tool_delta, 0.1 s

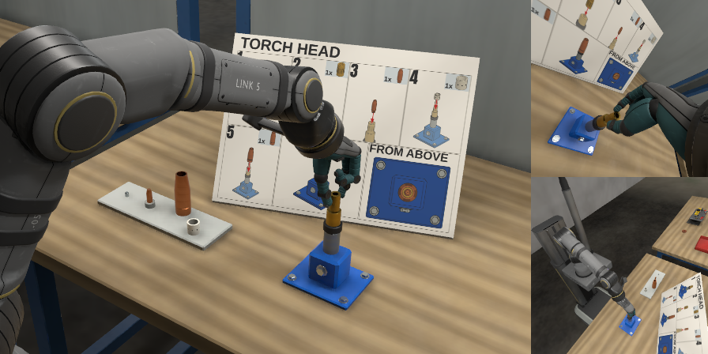R 107 506 807, 1 100 0, 76 0 65, 9, tips 11 25 105, 15 54 105, 6 37 60. Base. Camera 660, 1 51 86, 100 -2 0

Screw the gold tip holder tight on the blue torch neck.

R500500500500500500494t490505500i510495500m500500500 B500500500
